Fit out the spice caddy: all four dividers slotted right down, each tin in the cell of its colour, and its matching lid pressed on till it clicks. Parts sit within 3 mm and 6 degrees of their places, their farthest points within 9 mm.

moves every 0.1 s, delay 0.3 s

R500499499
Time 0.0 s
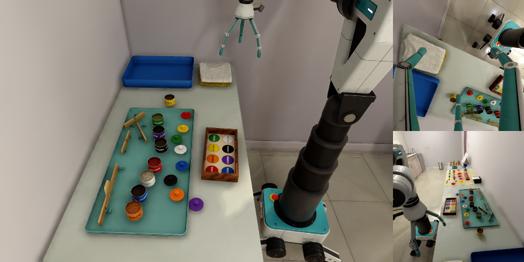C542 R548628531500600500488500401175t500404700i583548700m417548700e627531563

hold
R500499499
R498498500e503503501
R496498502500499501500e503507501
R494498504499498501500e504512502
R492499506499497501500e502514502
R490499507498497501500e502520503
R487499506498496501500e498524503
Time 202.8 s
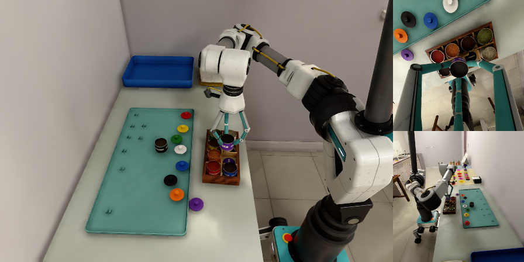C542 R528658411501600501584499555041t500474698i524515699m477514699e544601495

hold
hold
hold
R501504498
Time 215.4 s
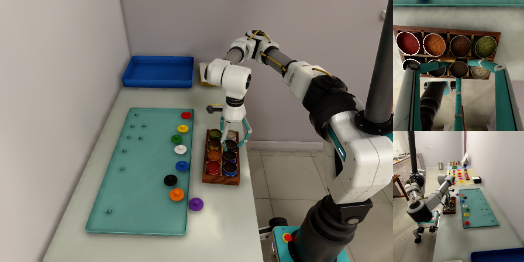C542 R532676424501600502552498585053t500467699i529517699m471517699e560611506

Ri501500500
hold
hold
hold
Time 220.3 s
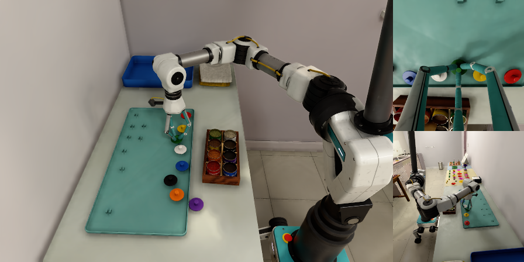C542 R478682441500600500552500585009t500490699i510505700m489506700e547614498

R502484499
R506468499
R513454498
R528447497501500499500
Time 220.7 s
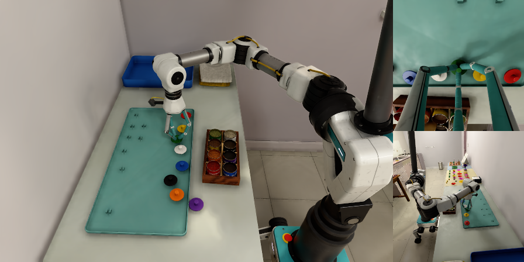C542 R478682441500600500552500585008t500491698i510505699m490506699e547614498

R543448496e518484510
R558462496502500499500e527488515
R568476496e536492519
R573489496501500499500
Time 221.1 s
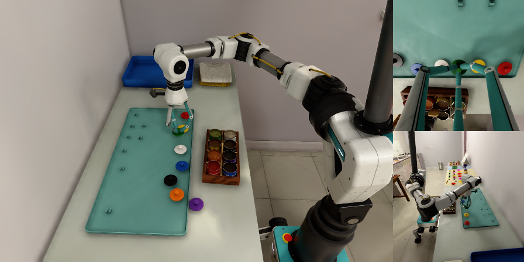C542 R482670441500600500552500585008t500491698i510505699m490506699e548610499

R571498496501500498500
R559505496i471485486
R544510496
R526511497
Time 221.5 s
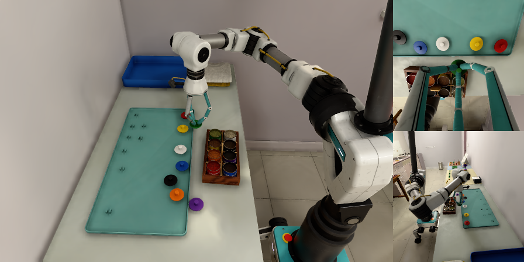C542 R501660440500600502552499585008t500491698i510505699m490506699e558607504

R513508498
R505504499
Rt500518493m530485486
hold
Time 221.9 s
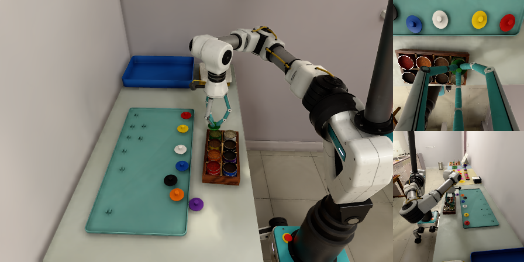C542 R517663440501600502552498585008t500491698i510505699m490506699e567609508

hold
R501504499
R501509499501500500500
R501515499
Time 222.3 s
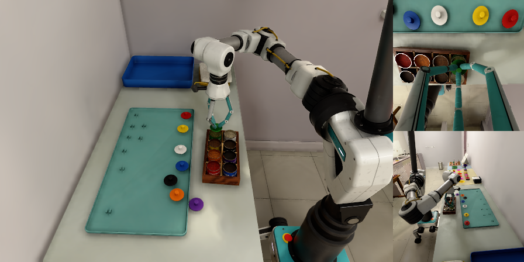C542 R518664440502600502552497585008t500491698i510505699m490506700e568609509

R500518499i470486486
R500518499
R500516499
R501514499
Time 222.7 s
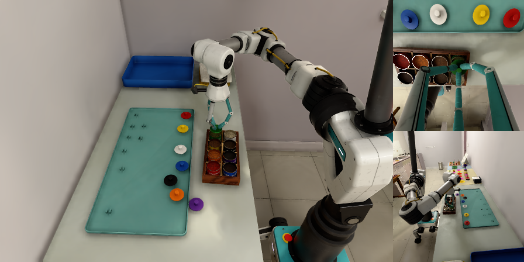C542 R518667440502600503552497585008t500491698i510505699m490506700e568610509

R501512499
R501512499
R501512499500500500500t500519492i472484486m528483486
hold
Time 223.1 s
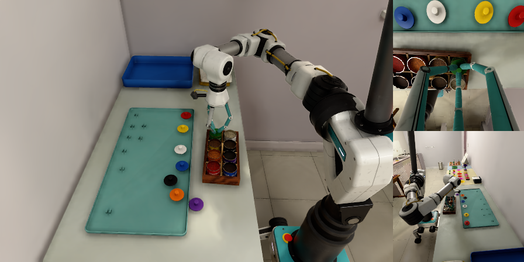C542 R518671440502600503552497585008t500491698i510505699m490506699e568611509

hold
hold
hold
R501502500t500510497i485492495m514491495
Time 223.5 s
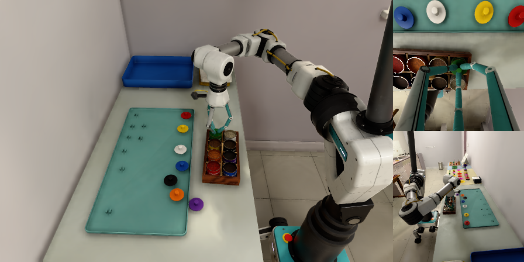C542 R518672440501600503552497585008t500491698i510505698m490506698e568611509

R501495500t500500501i500500501m500500501
R501494500t500499500i501501500m499501500
R501494499t500499500i501501500m499501500
Rt500498499i501501499m499501499
Rt500498499i502501499m499501499
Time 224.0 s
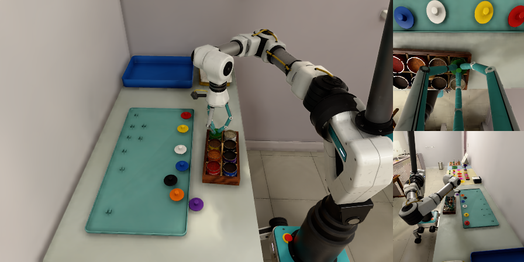C542 R518671440502600503552497585011t500490699i511506699m489507699e568612509

Rt500492500i506504500m494503500
Rt500492501
Rt500493502i505503501
R501498499m498501501
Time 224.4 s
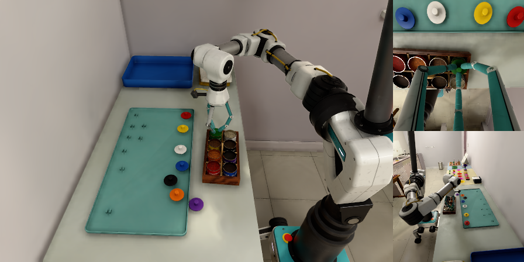C542 R518670440501600503552497585016t500487697i513507698m487508698e568611509

R499493500t500498501
R496488502
R484482508
R471479514499500500500e495494498
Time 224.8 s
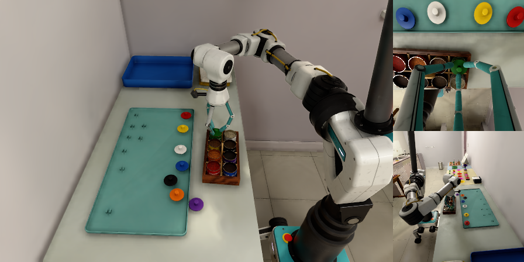C542 R518670440501600503552497585030t500479699i518511699m482511699e568611509

R457482522e492494497
R448488527499500501500
R443496530499500501500
R442503530499500502500
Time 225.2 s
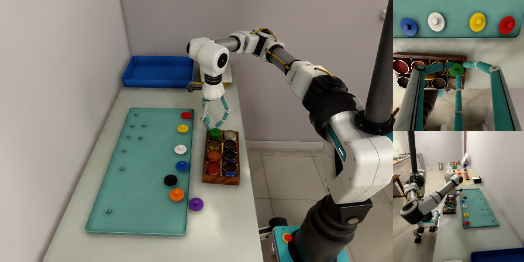C542 R512665443502600502552497585030t500478700i519511699m481511700e567610508

R447514527499500502500
R455525524
R470530516
R482530509500500501500
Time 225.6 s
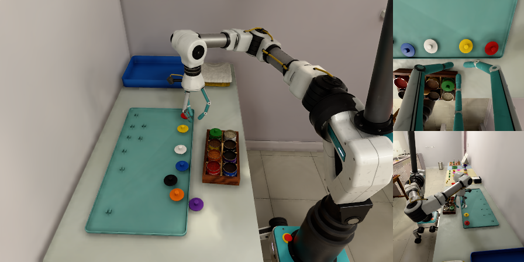C542 R494664452501600500552499585030t500478700i519511699m481511700e562609506

R493522504
R498514501
hold
hold
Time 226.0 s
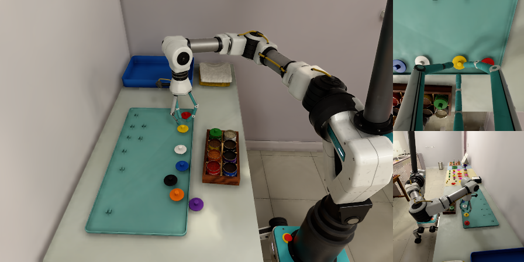C542 R484673457501600500552500585030t500478700i519511699m481511700e558612505

hold
hold
R502503499t500502500i499499500m502499500
R502507498t500505498i495497498m506496498
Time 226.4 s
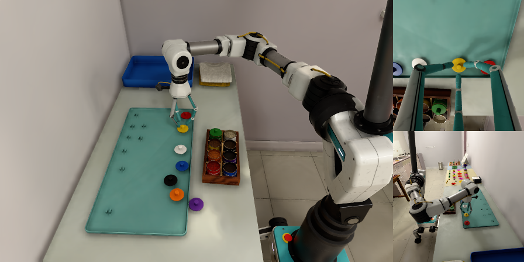C542 R483676457500600500552500585030t500478700i519511699m481511700e558613505

R502511498t500501500i499499500m501499500
R502513499
R502512499e502501501
R502509499
R501505499
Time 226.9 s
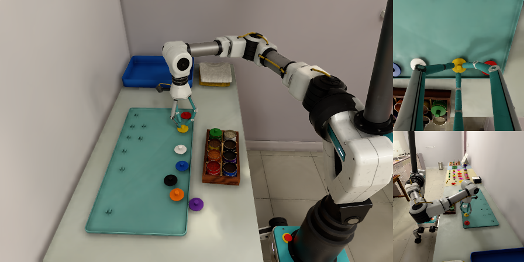C542 R484678457500600500552500585023t500482699i516509698m485509698e559614505

hold
hold
hold
hold
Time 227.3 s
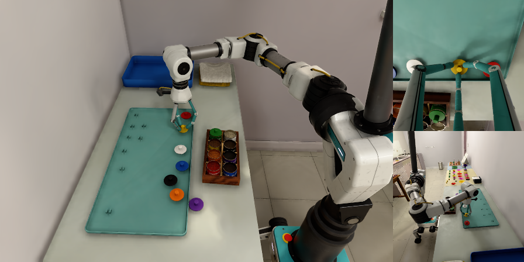C542 R484682457500600500552500585027t500480700i517510699m483510699e559614505

Rt500505500i496498500m504498500
hold
Rt500505500m504498500
Rt500505500i496498500m504497500
Rt500505500m504497500
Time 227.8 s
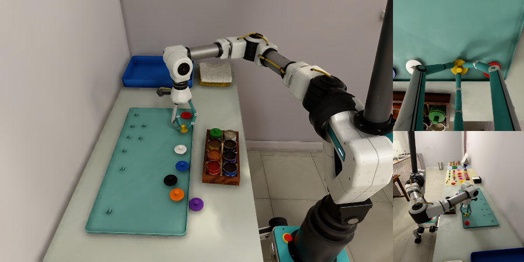C542 R484682457500600500552500585022t500483700i516509699m485509700e559614505

Rt500505500i497498500m504497500
Rt500505500i500501500m501500500
Rt500505498i494497498m507497497
Rt500512494i483491493m517490492
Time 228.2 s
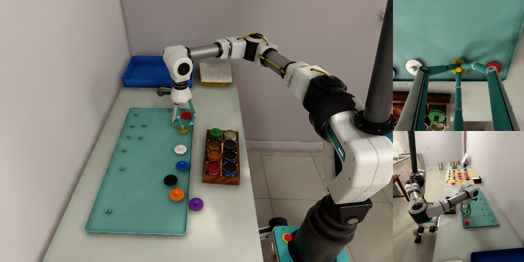C542 R484682457500600500552500585012t500489700i512507699m488506700e559614505

Rt500519491i474484487m527484487
R501496499t500520491i472484486m528484486
R501490499
R503479497t500518493
R505466495
